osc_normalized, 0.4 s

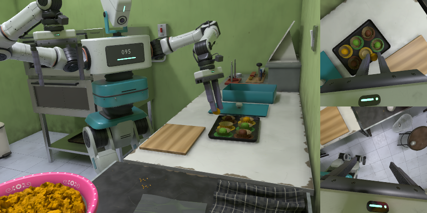R 358 -362 293, 0 0 -100, 0 -100 0, 128. L 547 199 105, 29 2 -96, 8 -100 1, 29. Base. Camera 1327 -592 438, -81 52 -28, 56 83 -7

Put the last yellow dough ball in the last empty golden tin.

[0.000, 0.000, 0.000, 0.000, 0.000, 0.000, -1.00, 0.056, 0.248, -0.285, 0.000, 0.000, 0.000, 0.55, 0.000, 0.000, 0.000]
